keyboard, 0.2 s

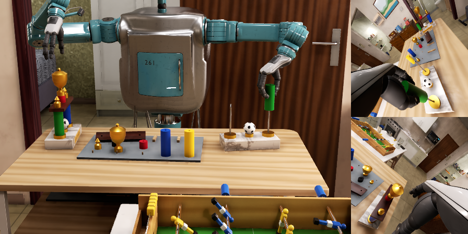R -451 300 1930, 0 100 0, -18 0 -98, 96, tips 15 -12 123, 21 106 124, 4 106 125. L 329 424 1779, 2 100 -1, 86 -1 51, 24, tips 16 -26 125, 24 -65 125, 6 -65 126. Base. Camera 617, 0 27 96, 100 1 0

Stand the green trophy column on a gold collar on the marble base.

L> f32 x15
